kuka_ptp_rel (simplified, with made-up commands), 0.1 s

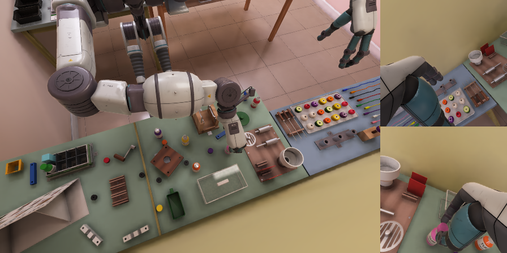R joints 124 5 -95 88 51 -80 95, 781 249 96, 1 10 -99, 100 -9 0, 8, tips 21 39 153, 23 79 155, 9 56 79. L joints 100 99 -46 102 94 -70 6, 599 660 324, 0 0 -100, -100 0 0, 119, tips 22 14 152, 30 -130 154, 6 -130 154. Torso joints 291. Base. Camera 957 13 767, -41 12 -91, 27 96 0

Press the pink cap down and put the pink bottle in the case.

R: PTP_REL {A1 0.30, A2 -0.89, A3 -0.21, A4 -1.12, A5 0.65, A6 -1.02, A7 -1.16}
R: GRIP(0.0)
